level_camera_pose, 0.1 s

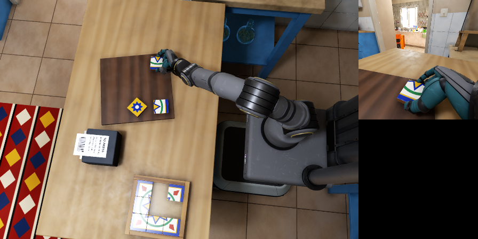R -95 1007 506, -66 75 3, 5 0 100, 33, tips 13 8 104, 13 71 105, 5 36 56. Base. Camera 1032, -1 97 26, 100 1 0
R476752377434575503505500600033t500500500i500500500m500500500 B500500500

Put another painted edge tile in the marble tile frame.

R477747372433575500500500600018t500512499i501488499m500500498
